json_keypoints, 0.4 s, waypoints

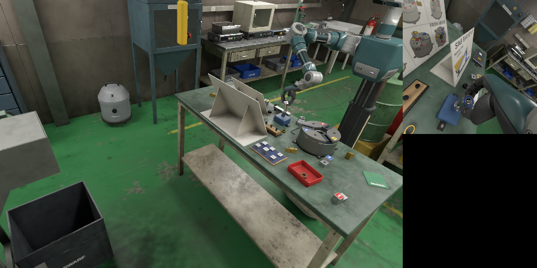R 472 -158 967, -1 -1 -100, 5 -100 1, 26, tips 16 25 124, 24 66 125, 7 67 125, -10 43 56, -22 42 51. Base. Camera 1586 723 1618, -42 -70 -58, -88 47 6
{"arm": {"points": [472.6, -157.7, 1086.5, 470.7, -135.4, 966.4, 473.0, -181.4, 966.7], "thumb": [16.3, 25.4, 124.1], "index": [23.6, 65.8, 125.4], "middle": [6.5, 67.2, 124.7], "ring": [-10.1, 42.9, 56.2], "little": [-21.8, 41.5, 51.0]}, "base": [0.0, 0.0, 0.000]}

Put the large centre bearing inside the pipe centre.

{"arm": {"points": [469.4, -158.6, 1080.3, 470.7, -143.4, 960.3, 466.5, -174.2, 960.3], "thumb": [18.2, 51.9, 115.2], "index": [21.6, 53.8, 121.7], "middle": [6.0, 54.0, 119.7], "ring": [-10.3, 43.1, 56.0], "little": [-21.3, 40.8, 50.9]}}
